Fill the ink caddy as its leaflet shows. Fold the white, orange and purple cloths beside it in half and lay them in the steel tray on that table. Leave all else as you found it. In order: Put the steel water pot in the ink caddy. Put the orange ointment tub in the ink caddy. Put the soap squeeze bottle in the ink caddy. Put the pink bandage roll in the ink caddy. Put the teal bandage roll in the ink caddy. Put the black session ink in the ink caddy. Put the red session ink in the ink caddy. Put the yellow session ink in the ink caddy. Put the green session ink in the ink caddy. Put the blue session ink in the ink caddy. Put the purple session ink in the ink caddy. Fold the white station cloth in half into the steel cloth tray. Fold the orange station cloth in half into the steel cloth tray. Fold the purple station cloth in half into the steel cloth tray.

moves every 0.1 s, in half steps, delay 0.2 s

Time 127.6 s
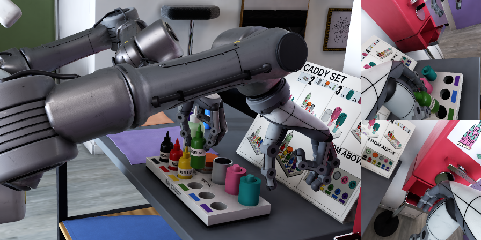C517 R556579447500600500598500521056t513515634i525586635m507587635r489544571e466542386 L521595520501600498404501528025t515472634i526430635m507430635r489454560e467550614

L496520502t501483495
L496512502t501483496
Lt501483496
Lt501483496
Lt502483495
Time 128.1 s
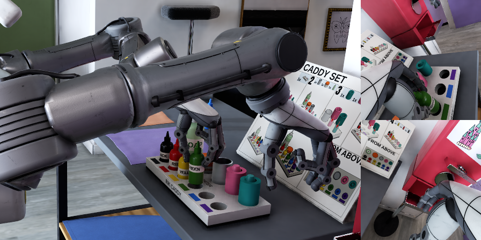C517 R556579447500600500598500521056t513515634i525586635m507587635r489544571e466542386 L520601520501600498404501528025t515471634i526430635m507430635r489454560e468554614

Lt502483495
L499498502t502483495
L499500502502500501500t502483496
L499502502t502483496
L498506499503500500500t502483496
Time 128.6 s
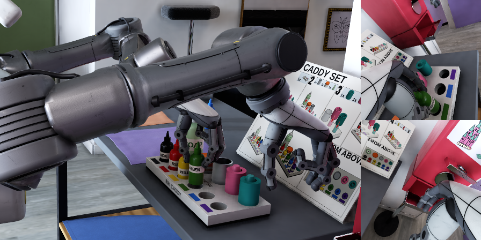C517 R556579447500600500598500521056t513515634i525586635m507587635r489544571e466542386 L521601520501600498404501529025t515471634i526430635m507430635r489454560e468554614

L497510500503500500500t502483495
L497514500t502483495
L497516500t502483495
L497516500t502483496
L497514500t502483496
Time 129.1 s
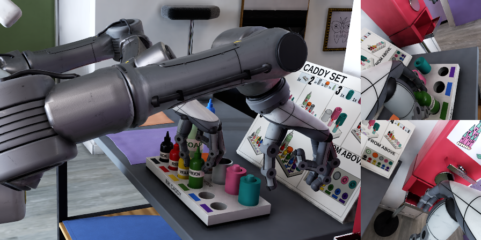C517 R556579447500600500598500521056t513515634i525586635m507587635r489544571e466542386 L521604520500600500404500529025t515471634i526430635m507430635r489454560e469555613

L499512502t502483496
L499510502t502483495
L496506502
L496502502
hold
